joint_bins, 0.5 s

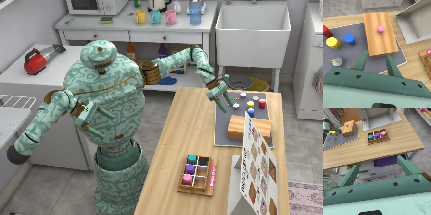R joints 91 46 -38 143 -125 100 10, 397 -97 1101, 46 64 -62, 80 -60 -3, 110. L joints 113 110 -89 134 -141 87 27, 413 500 978, 59 28 -76, 43 -90 0, 52. Torso joints 215. Base. Camera 1511 -267 2013, -74 28 -61, 42 91 -8

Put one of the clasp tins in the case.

128 128 128 128 128 128 128 255 135 183 123 102 156 98 76 120 128 128 128 128
